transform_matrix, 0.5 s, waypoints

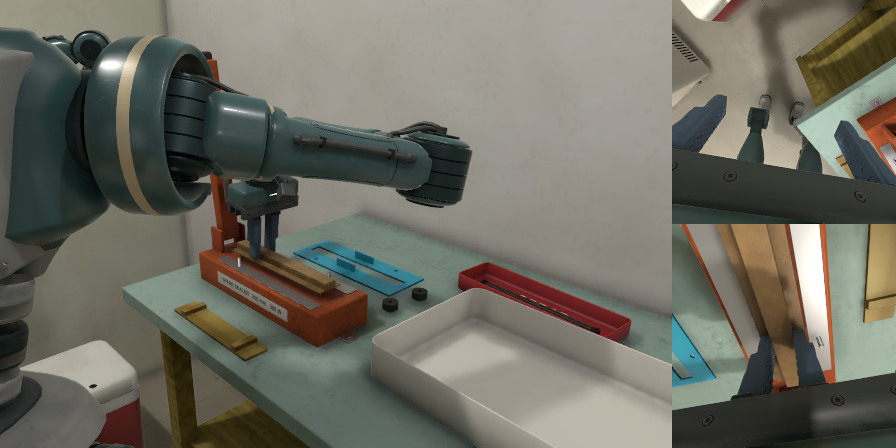R 370 -228 84, 6 8 -99, -77 63 0, 21. L 473 87 192, 0 0 -100, 0 -100 0, 110. Base. Camera -517 -463 462, 93 11 -34, 12 -99 0
right matrix: -0.631 -0.773 0.064 0.370 -0.769 0.635 0.080 -0.228 -0.103 0.002 -0.995 0.084; gripper: 0.021
left matrix: 1.000 0.000 0.000 0.473 0.000 -1.000 0.000 0.087 0.000 0.000 -1.000 0.192; gripper: 0.110
base: 0.000 0.000 0.000

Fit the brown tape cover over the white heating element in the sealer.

right matrix: -0.631 -0.773 0.066 0.369 -0.769 0.634 0.082 -0.228 -0.105 0.001 -0.994 0.078; gripper: 0.015
left matrix: 1.000 0.000 0.001 0.472 0.000 -1.000 0.000 0.087 0.001 0.000 -1.000 0.192
